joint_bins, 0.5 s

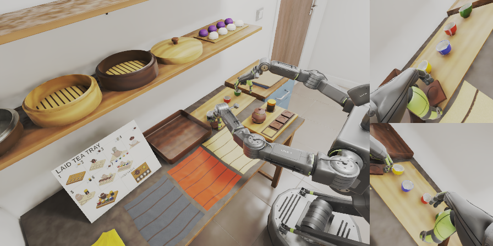R joints 91 28 -70 59 71 -72 14, 682 -190 128, 0 1 -100, 97 26 1, 70, tips 15 4 124, 24 89 125, 6 90 125, -10 40 66, -22 39 59. L joints 89 15 -87 46 84 -54 5, 701 91 23, -1 0 -100, -89 45 1, 66, tips 15 -6 124, 23 -88 126, 7 -88 125, -10 -40 66, -21 -39 59. Torso joints 245. Base. Camera 95 903 939, 56 -51 -66, -73 -67 -11

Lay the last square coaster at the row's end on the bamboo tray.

128 128 128 128 128 128 128 186 128 128 128 128 128 128 128 128 128 128 128 128 128 128 128 128 128 128 128 128 128 128 151 128 124 128 128 131 128 128 133 128 128 128 128 128 128 128 128 128 128 128
